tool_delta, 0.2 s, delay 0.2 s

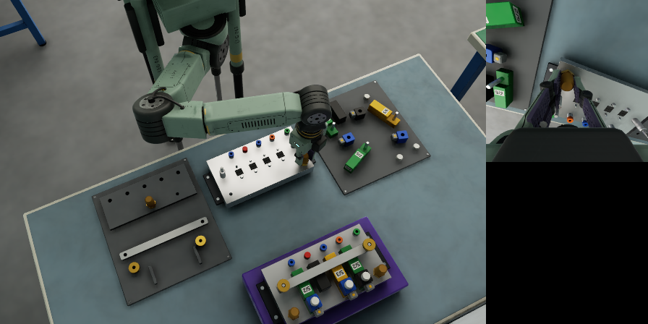R 139 1081 551, 0 100 0, -70 0 -71, 21. Base. Camera 1149, -2 90 44, 100 2 0

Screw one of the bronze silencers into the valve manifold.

R502496501500500609479 B500500500
